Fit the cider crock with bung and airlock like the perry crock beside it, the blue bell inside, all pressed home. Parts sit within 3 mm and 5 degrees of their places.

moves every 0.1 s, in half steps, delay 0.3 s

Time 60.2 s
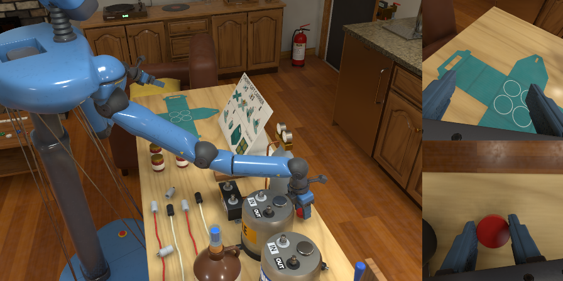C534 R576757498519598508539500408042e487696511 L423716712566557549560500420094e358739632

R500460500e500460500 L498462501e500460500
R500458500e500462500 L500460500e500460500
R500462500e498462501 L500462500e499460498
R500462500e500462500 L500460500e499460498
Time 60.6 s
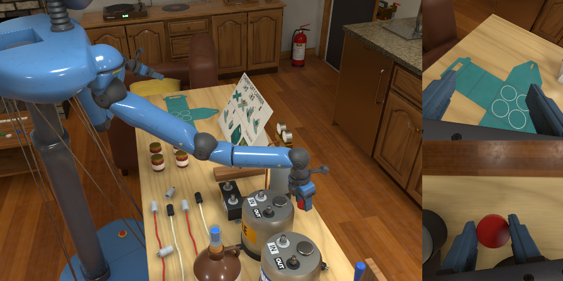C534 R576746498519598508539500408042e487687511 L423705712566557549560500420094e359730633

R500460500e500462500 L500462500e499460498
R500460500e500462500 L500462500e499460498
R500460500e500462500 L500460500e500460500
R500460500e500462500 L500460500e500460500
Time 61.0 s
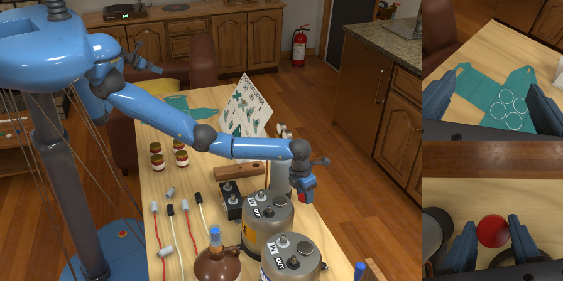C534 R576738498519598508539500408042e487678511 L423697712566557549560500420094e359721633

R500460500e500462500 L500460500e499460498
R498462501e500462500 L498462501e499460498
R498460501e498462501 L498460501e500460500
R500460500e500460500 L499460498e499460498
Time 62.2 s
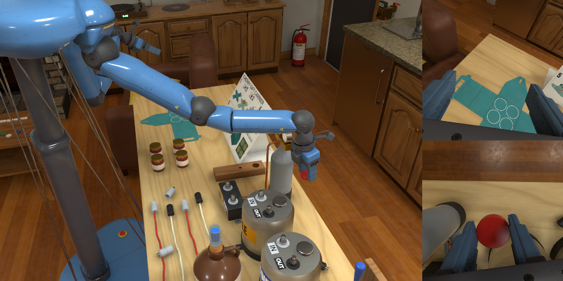C534 R576711498519598508539500408042e487652511 L423670712566557549560500420094e359695633

R500460500e500462500 L500460500e500460500
R500460500e500462500 L500462500e499460498
R500466500e500460500 L500466500e497462495
R498474501e500462500 L499474498e495464489
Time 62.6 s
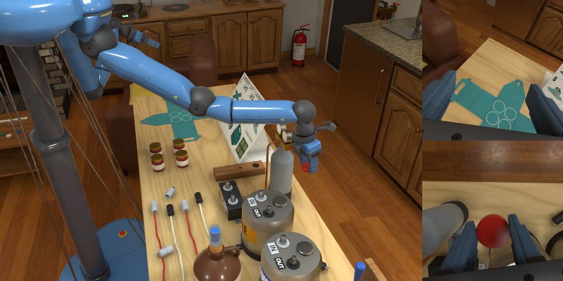C534 R576703498519598508539500408042e487643511 L423662712566557549560500420094e359686633

R498482501e500476500 L499484498e497476493
Re500492500 L500492500e499490498
hold
hold
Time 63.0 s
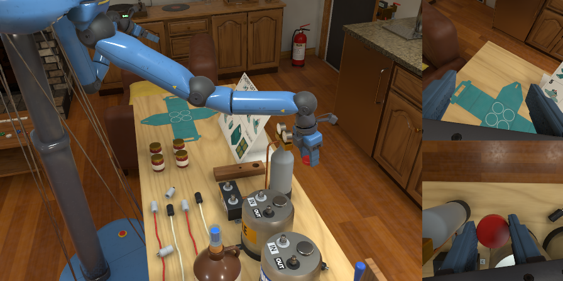C534 R576696498519598508539500408042e487634511 L423655712566557549560500420094e359678632

hold
hold
R484496485500502500500
R466494472500508500500
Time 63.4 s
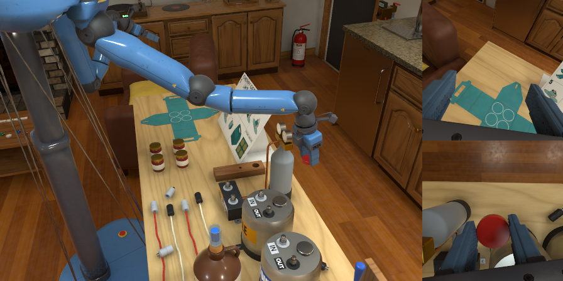C534 R576696498519598508539500408042e487633511 L423655712566557549560500420094e358677632

R443494456500516500500
R426492442500520500500
R415492434500524500500
R414490432500528500500
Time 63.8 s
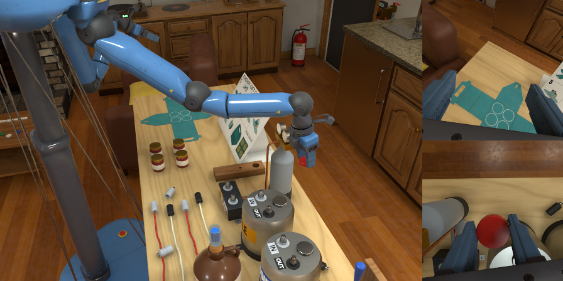C534 R571695494520598508535500406042e483638510 L423655712566557549560500420094e358677632

R414490432501530502500
R415492430499530503500
R415492430499532503500
R414492431500534500500
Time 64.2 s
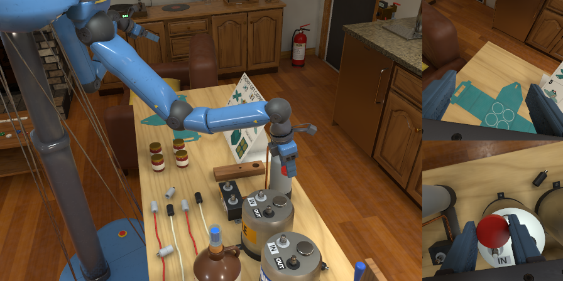C534 R553693479521598504516500401042e470652507 L423655712566557549560500420094e358677632

R414492431500534500500
R414492431501534502500
R414490432501534502500
R414492432498534501500
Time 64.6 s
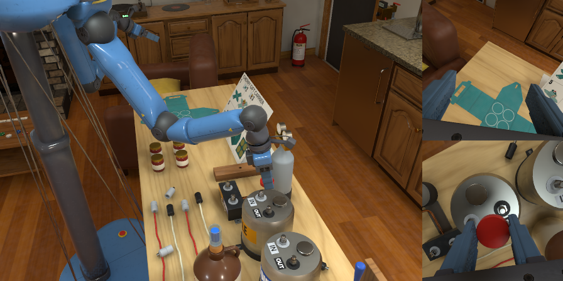C534 R534692464521598499492500400042e458660503 L423655712566557549560500420094e358677632

R414492432498534501500
R415490434500534500500
R419492437501532502500
R428492442499528503500
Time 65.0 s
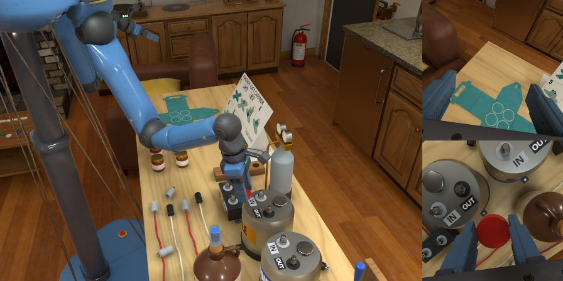C534 R515690449520598493466500406042e448664500 L423655712566557549560500420094e358677632

R446494457498520501500
R465496473500512500500
R482498486500506500500
hold
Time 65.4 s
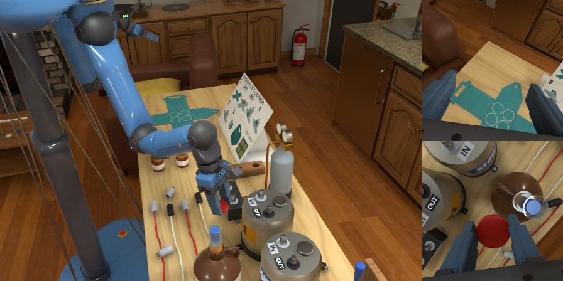C534 R499688436518598489446500416042e441666496 L423655712566557549560500420094e358677632

R500500500
hold
R499500498
R499500485
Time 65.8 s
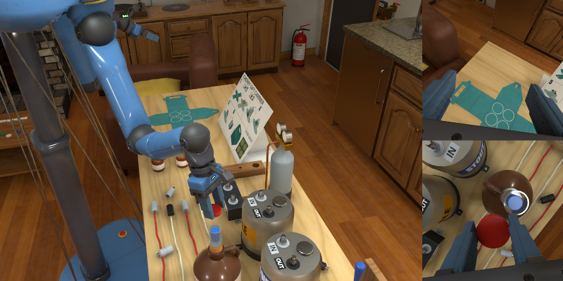C534 R495688433517598488443500418042e439666495 L423655712566557549560500420094e358677632

R501500471
R502500462
R501502460
R501502464
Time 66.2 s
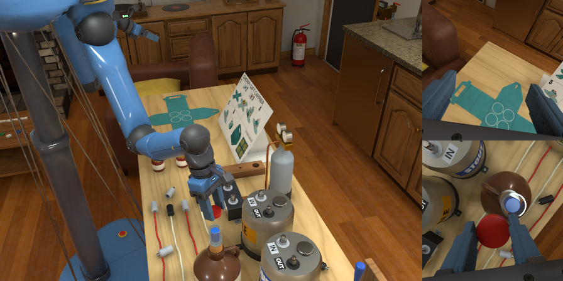C534 R495688431517598488443500418042e439666494 L423655712566557549560500420094e358677632

R500502473
R499504485
R499506494
R499508498
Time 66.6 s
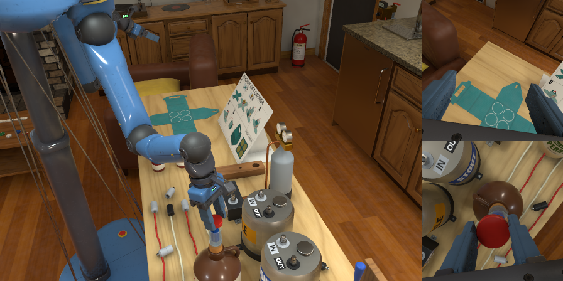C534 R496689423517598488443500418042e441663489 L423655712566557549559500420094e358677632

R500510500
R500514500
R500516500
R500516500
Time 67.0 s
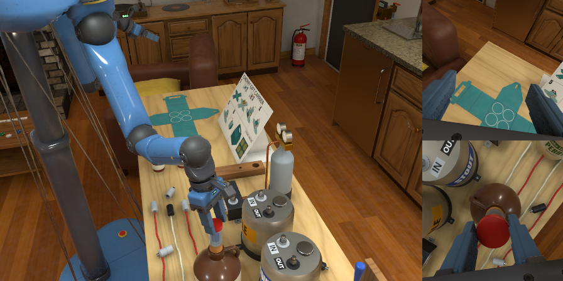C534 R496690422517598488443500418042e441662488 L423655712566557549560500420094e358677632

R498514501
hold
hold
R500506500
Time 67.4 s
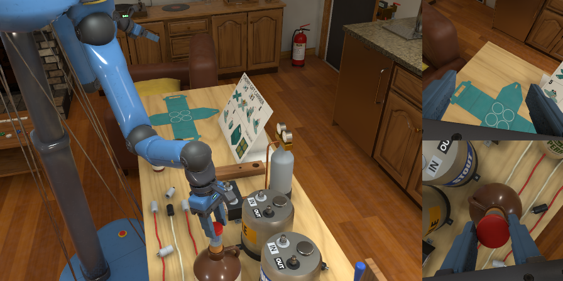C534 R496693421517598488443500418042e441663489 L423655712566557549560500420094e358677632

hold
R500508500501500502492
R500512500
R500518500
R500524500
R500530500
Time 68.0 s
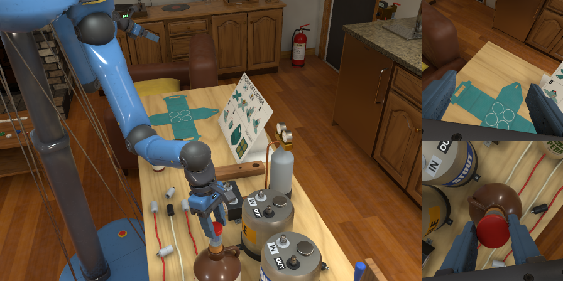C534 R495693422517598488443500418042e440663489 L423655713566557549560500420094e358677632

R500532500
R500534500
hold
R500532500 L505496493
